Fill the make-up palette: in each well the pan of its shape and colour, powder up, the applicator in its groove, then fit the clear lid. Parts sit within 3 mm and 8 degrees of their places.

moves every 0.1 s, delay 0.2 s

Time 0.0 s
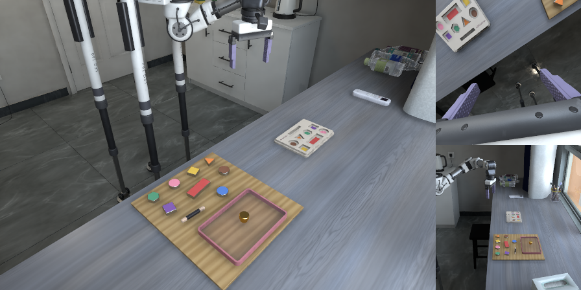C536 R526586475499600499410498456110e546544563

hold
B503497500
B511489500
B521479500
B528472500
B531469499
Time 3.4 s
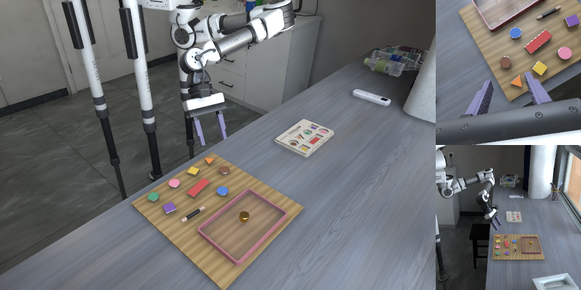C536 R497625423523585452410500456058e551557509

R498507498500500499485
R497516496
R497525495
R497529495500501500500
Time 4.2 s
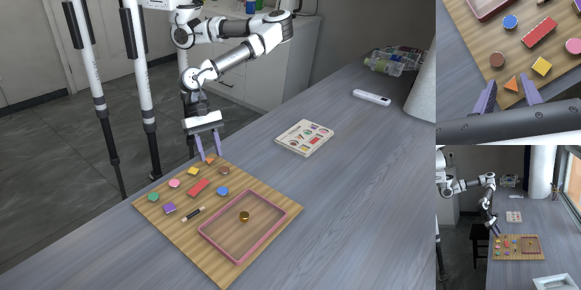C536 R495638421524585452410501457043e551565504

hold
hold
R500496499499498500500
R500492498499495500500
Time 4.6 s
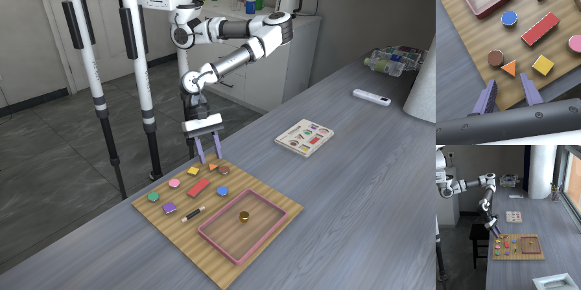C536 R495640421523584452410501457043e551566504

R500491497500491500500
R501492496500488500500
R501493495500486500500
R501493494500484500500
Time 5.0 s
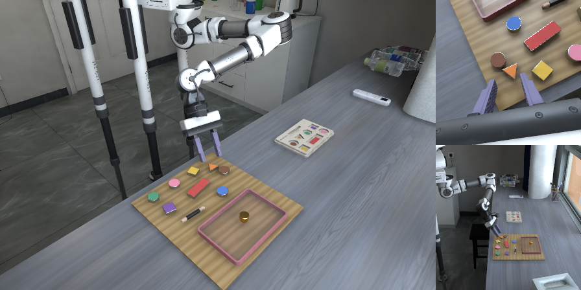C536 R495636420529584454416500446043e549565500

R501493494500483500500
R501494494500482500500
R501495494500482500500
R501495494500483500500
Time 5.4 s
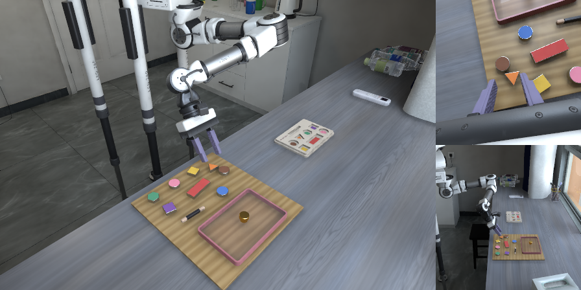C536 R496634418538584462429500429043e545565495

R500496495500483499500
R500497495500483499500
R500499495499485500500
R501500496499488500500
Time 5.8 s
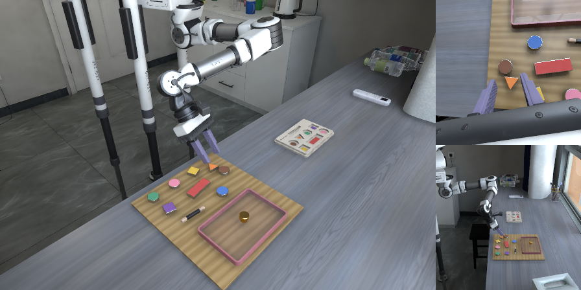C536 R496632415548584475453501412043e538566486

R501502498500492500500
R500503499500494500500
hold
hold
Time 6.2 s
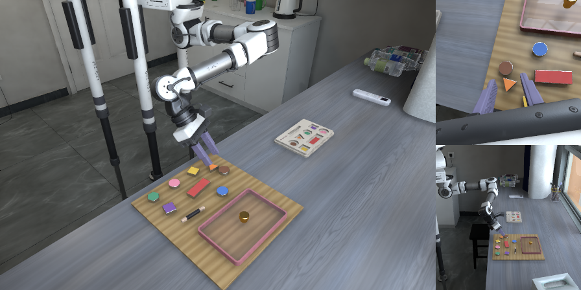C536 R496633414551584482466500406043e535567482

hold
R502504499
R503509499
R502512499
R501513499
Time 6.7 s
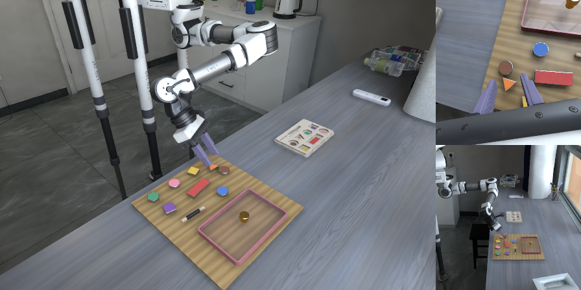C536 R497634414551584482467500406043e535568482

R501512499
R501509500
R500505500
hold
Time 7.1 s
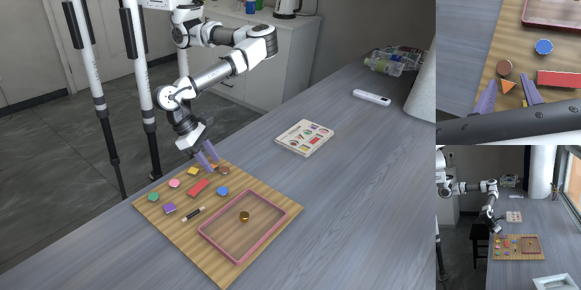C536 R497639413551584482467500406043e535571482

hold
hold
R500500500500500500480
hold
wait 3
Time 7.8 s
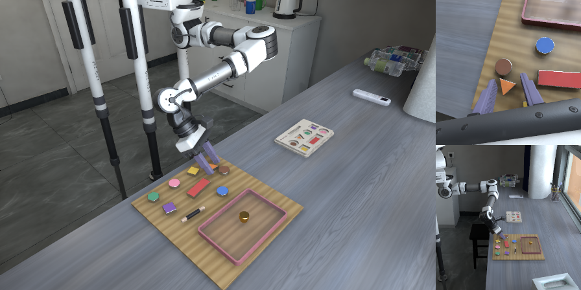C536 R497640413551584482467500406043e535571482

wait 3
R500500500500500500495
hold
hold
R502493502500501500500
R505485503501502500500
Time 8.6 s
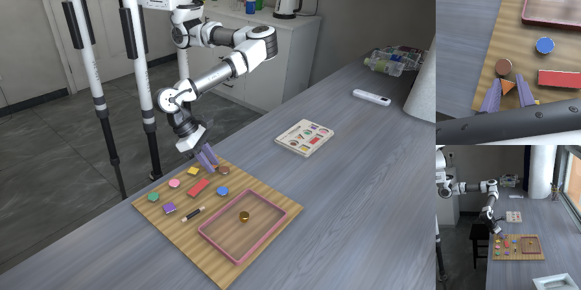C536 R497640413551584482467500406027e535571482

R513479508501505500500
R522477513500508500500
R532479518500512500500
R539482522500515500500
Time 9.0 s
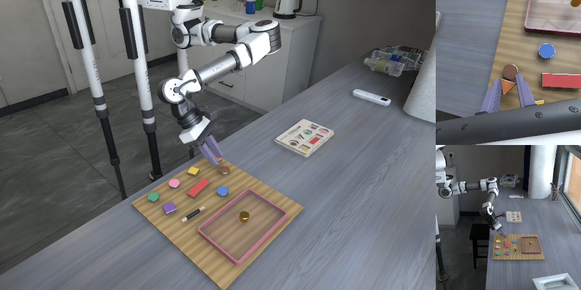C536 R503632417549584478459500409027e541566489

R543487524500516500500
R544490525501517500500
R544493526501517500500
R544495526500517500500e518495570
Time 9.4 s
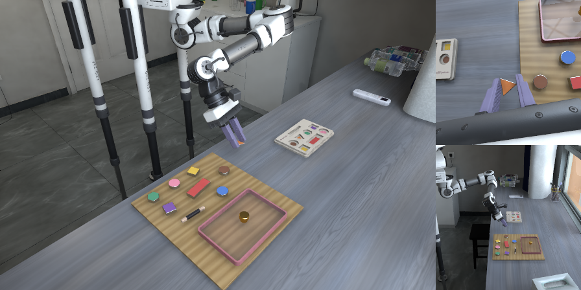C536 R521626427543584467439500421027e554560514

R544498526500517500500
R544500526500517500500
R544503526500517500500
R544504526500518500500
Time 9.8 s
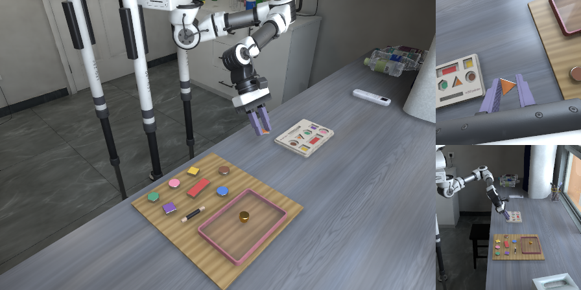C536 R540624438533584457421500439027e560560544

R543507526501517500500
R541510524501516500500
R535514521500514500500
R527516517500512500500
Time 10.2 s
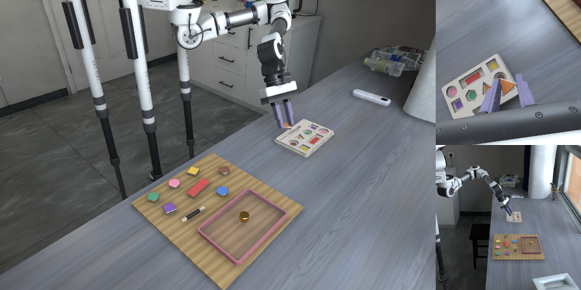C536 R559627449521584450408500461027e558565567

R517516511500507500500
R509514505500503500500
R503509502
hold
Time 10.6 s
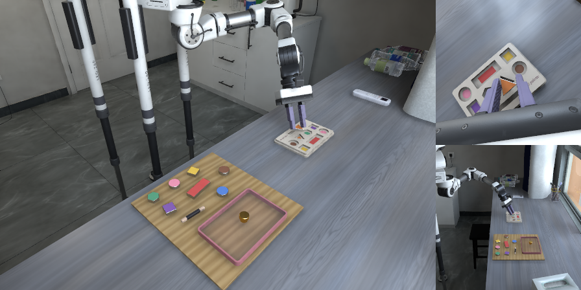C536 R567634454515584448404500472027e557570574

R500500500500501500500
hold
hold
hold
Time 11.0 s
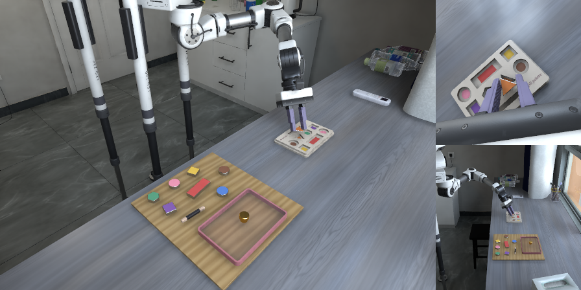C536 R567635454515584448404500473027e557571575

R500502498
R501504497
R502504496
R502504497
R502504497
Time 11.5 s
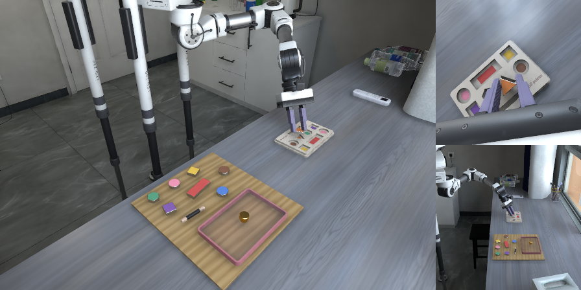C536 R568635453515584448404500473027e557571574

R502504497
R501503498
R500503500
R500504500
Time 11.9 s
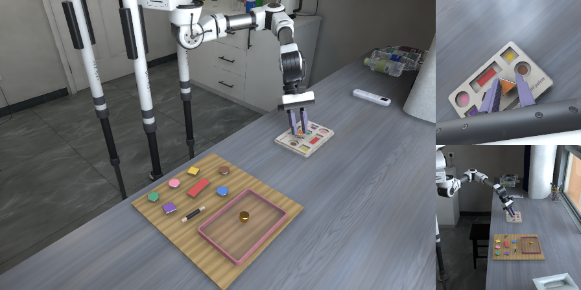C536 R568637452515584448404500473027e558573572

R500504500
R500504500
R500503500
hold
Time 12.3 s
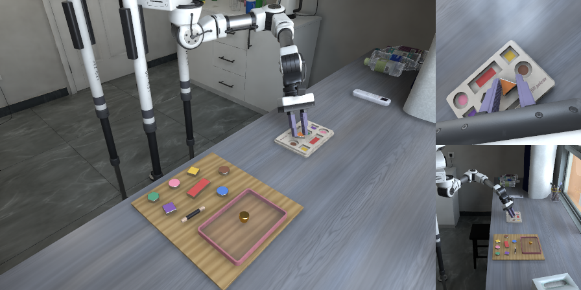C536 R569639452515584448404500473027e558573572

hold
R500500500500500500519
hold
hold
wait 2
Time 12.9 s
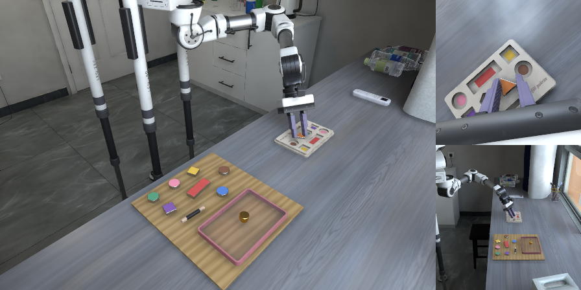C536 R569640452515584448404500473027e558574572

hold
hold
hold
R497493499
R493485496
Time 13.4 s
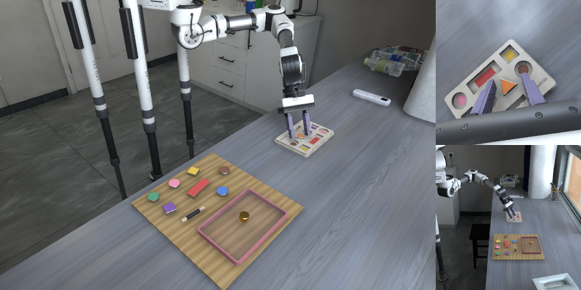C536 R569639452515584448404500473046e558574572

R485480491
R477479485
R467481478
R460484473500501500500e505486469
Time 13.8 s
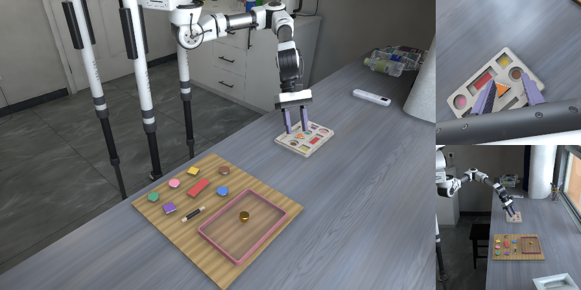C536 R564633449515584448404500473046e558571571

R456487471e504485462
R455491471e503489459
R454494471500501500500e502494457
R454496470
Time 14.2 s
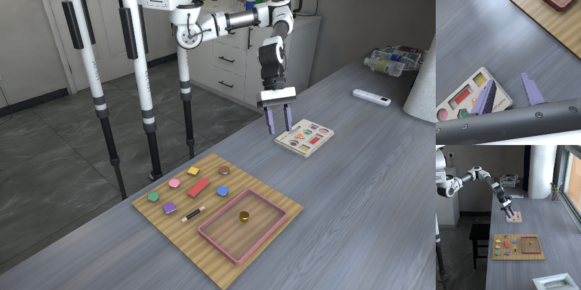C536 R544626436514584448403500474046e560564553

R455498470499501500500
R455501471
R455505471500501500500
R457507471
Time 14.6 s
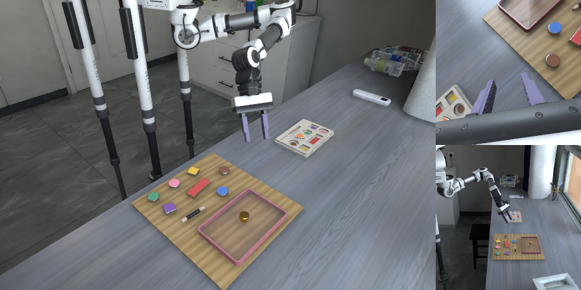C536 R524625423514584447403500475046e560563533

R462510476
R470512481499501500500
R480514487
R490513493
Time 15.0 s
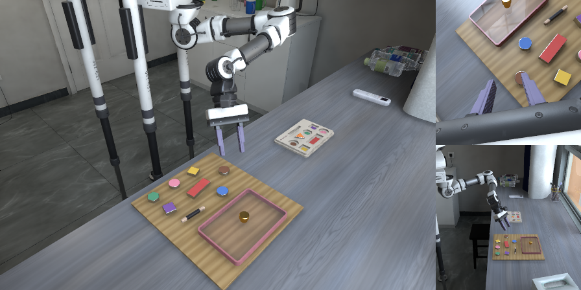C536 R508629414513584448403500476046e556564517

R496508498
hold
hold
hold
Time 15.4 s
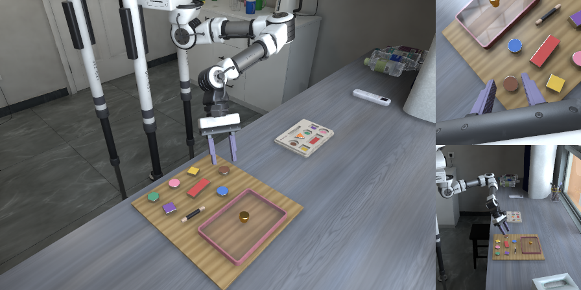C536 R504633411513584447403500477046e554568511

R501507498
R501513496
R501516497
R501515499
R500509500
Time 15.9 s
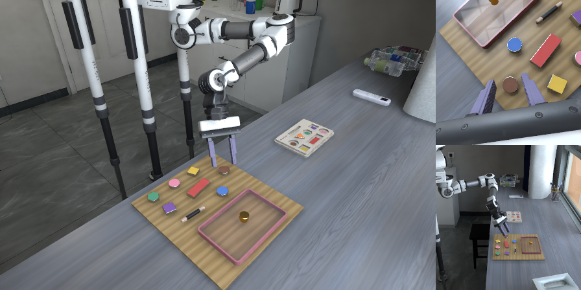C536 R504636410513584447403500477046e554570510

hold
hold
R500500500500500500480
hold
hold
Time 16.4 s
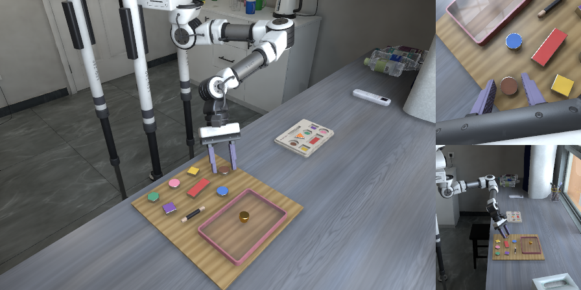C536 R504640410513584447403500477046e554572509

hold
hold
hold
hold
R501500500500500500494
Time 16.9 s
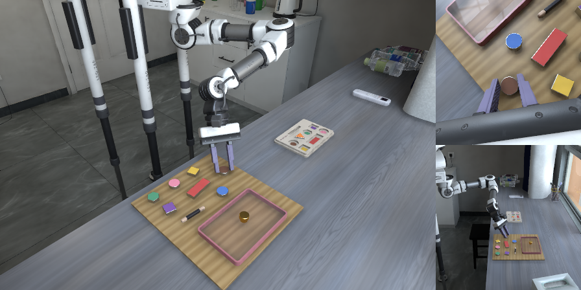C536 R505640410513584447403500477031e554572509

hold
R500500500
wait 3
R501492501
R504485503500499500500
R511480507500498500500
R519477512500497500500e505483520
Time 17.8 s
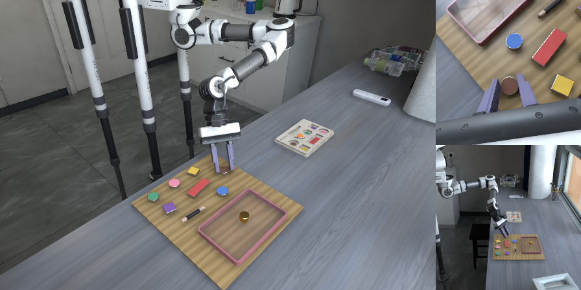C536 R505638410513584447403500477031e555570511

R529478518500495500500e507481529
R536481523500494500500
R541487526501494500500
R543491526501493500500
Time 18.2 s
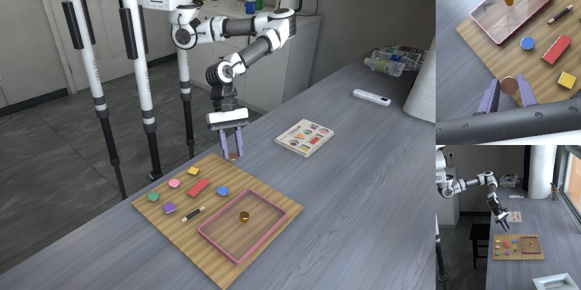C536 R515629416516584448404500471031e558564523

R544495527500492500500
R544498528500493500500
R544501527500493500500
R543504527500493500500
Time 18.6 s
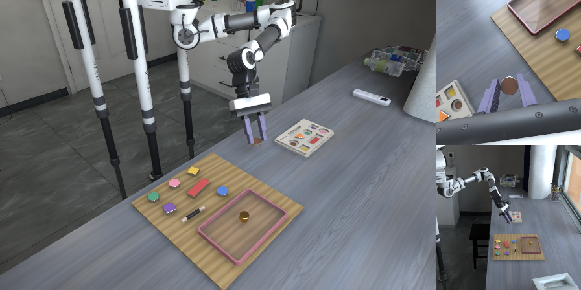C536 R531625426521584450407500462031e560562536

R542509526500493500500
R540512525500493500500
R534515521500494499500
R525518516500496499500e499507516
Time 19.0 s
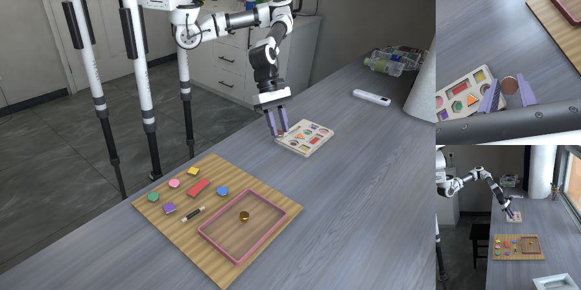C536 R553628439526584452412500452031e560565556

R515517509500497500500e500506509
R508514505
R503508502
hold
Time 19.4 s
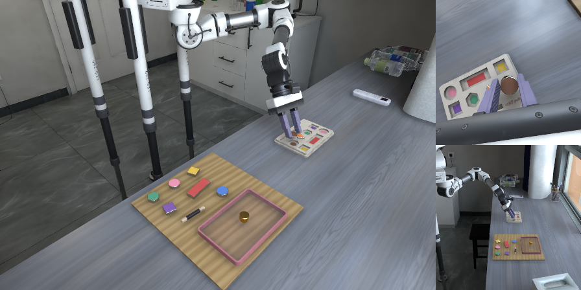C536 R562634445529584453415500447031e560567560

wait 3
R500501499
R501503497
R502504496
R502504496
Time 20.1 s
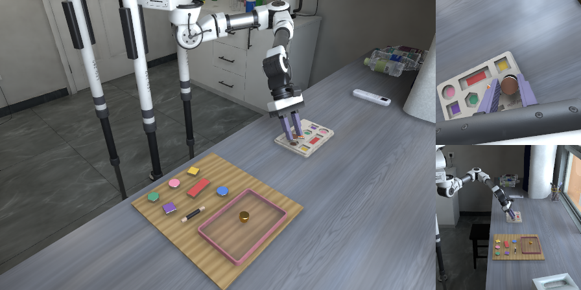C536 R563636445529584454416500446031e560569560

R501503498
R500503500
R500503500
R500503500
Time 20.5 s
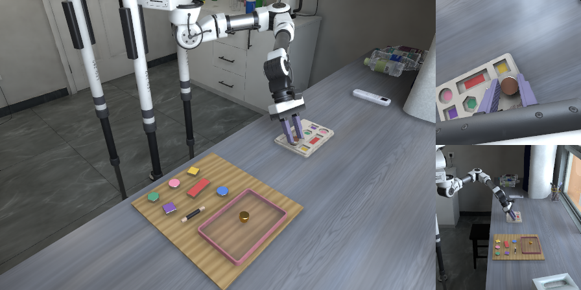C536 R563638444529584454416500447031e561570559

R500503500
R500503500
R500502500
hold
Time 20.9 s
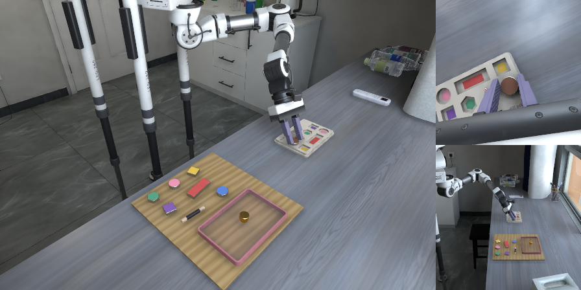C536 R563639444529584454415500447031e561571559

hold
R500500500500500500510
hold
hold
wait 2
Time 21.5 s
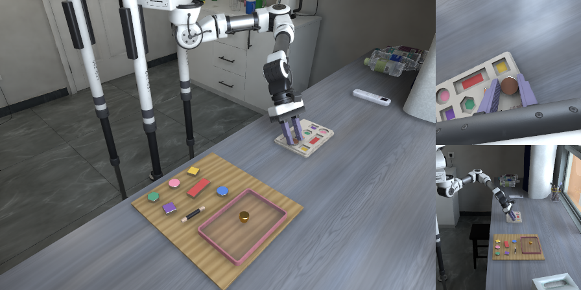C536 R563640444529584454415500447031e561571559

hold
R497493499500501500500
R493486497500503500500
R484481493500506500500
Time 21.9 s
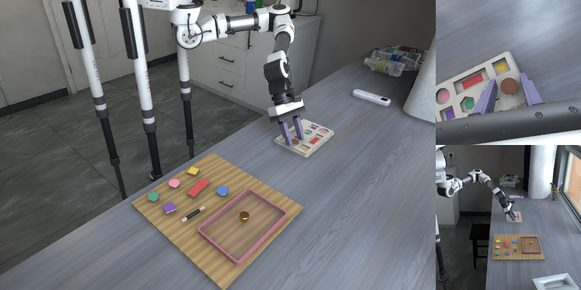C536 R563639444529584454415500447041e561570559

R474480488500509500500
R463482483500513500500
R456484480500515500500
R452488479500517500500
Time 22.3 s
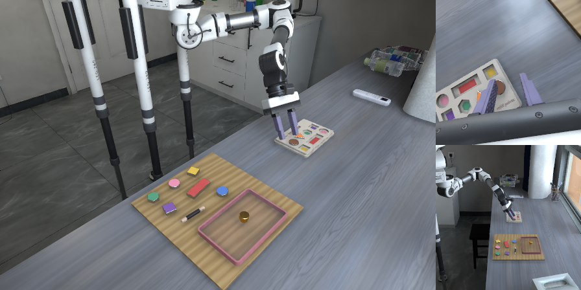C536 R554631440524584451410500456041e561567557

R450490479500518500500
R450493478500518500500e499494471
R449495478500518500500
R449497479500517500500
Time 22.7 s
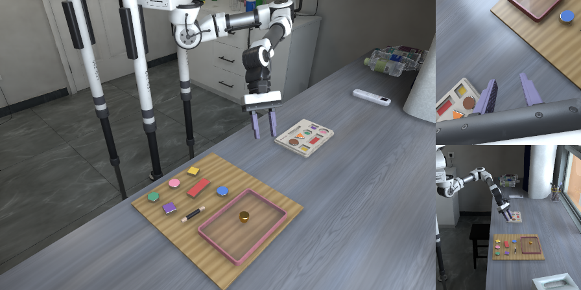C536 R530626430509584446401500484041e561563544

R450499479500517501500
R450501478500518501500
R450502479500518500500
R450505480500518500500
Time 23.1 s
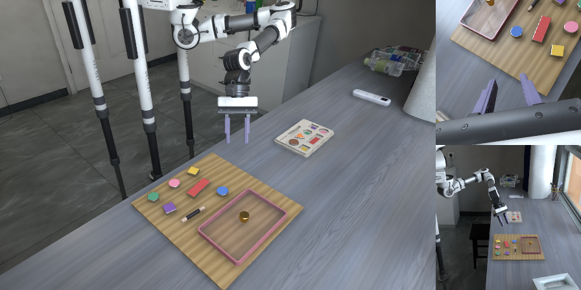C536 R508625420495584445401500510041e559564529

R452507480499517500500
R459510483499514501500
R467512487500511501500
R479513491500508500500
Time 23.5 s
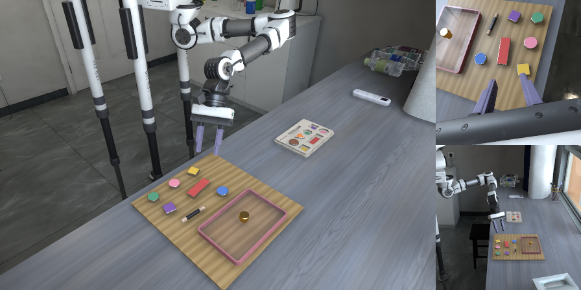C536 R490628413483583448405501532041e556567517

R489512495
R496507498500501500500
hold
hold
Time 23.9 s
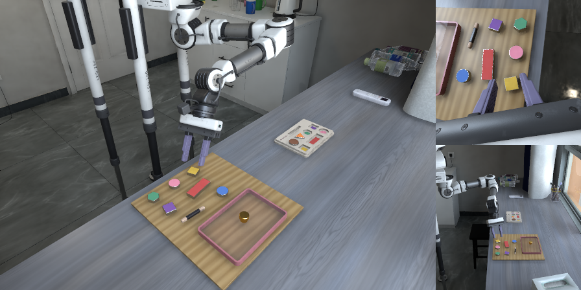C536 R482633410478584450409500541041e553571508

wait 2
R500507499
R499514498
R499516498
R500514499
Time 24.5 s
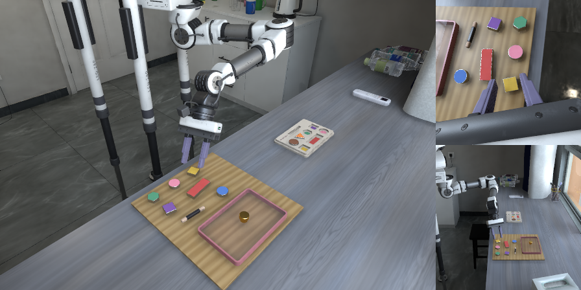C536 R481636409478584450409500541041e553573507

R500509500
hold
hold
hold
